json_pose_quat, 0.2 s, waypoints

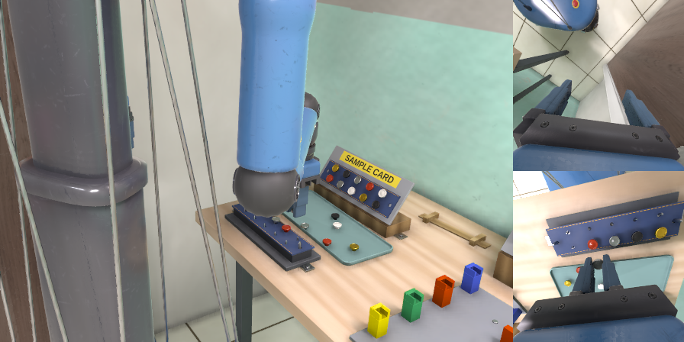R 328 -173 80, 0 0 -100, 57 82 0, 19. L 371 341 137, 0 0 -100, 5 100 0, 94. Base. Camera -652 -490 617, 84 36 -40, 40 -92 2
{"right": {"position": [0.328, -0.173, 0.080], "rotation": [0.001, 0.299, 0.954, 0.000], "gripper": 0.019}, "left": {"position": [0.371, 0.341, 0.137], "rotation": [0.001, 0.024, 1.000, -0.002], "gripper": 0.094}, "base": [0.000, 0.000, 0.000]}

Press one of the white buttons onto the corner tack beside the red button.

{"right": {"position": [0.293, -0.190, 0.074], "rotation": [0.001, 0.299, 0.954, -0.002], "gripper": 0.000}, "left": {"position": [0.371, 0.341, 0.136]}}
